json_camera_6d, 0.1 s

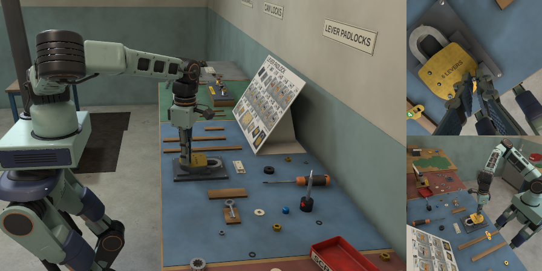R -53 71 1088, -1 90 43, -29 41 -87, 8. Base. Camera 590, 1 -90 -43
{"arm": {"position": [-0.053, 0.071, 1.088], "rotation": [0.957, 0.130, -0.260, -0.290, 0.407, -0.866], "gripper": 0.008}, "base": [0.000, 0.000, 0.000]}

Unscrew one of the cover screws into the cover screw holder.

{"arm": {"position": [-0.053, 0.070, 1.087], "rotation": [0.989, -0.058, 0.139, 0.150, 0.426, -0.892], "gripper": 0.006}, "base": [0.000, 0.000, 0.000]}
